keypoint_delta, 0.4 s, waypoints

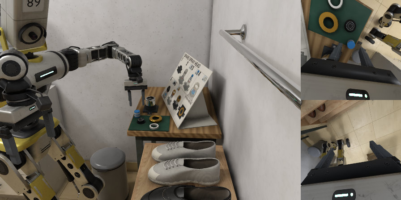R -308 329 503, 0 100 0, -31 0 -95, 110. L -87 478 1078, 1 99 -15, -100 -1 -7, 52. Base. Camera 1378, -2 39 92, 100 4 0

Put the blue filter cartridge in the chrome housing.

R500500500 L499516483498503535498502536 B500500500
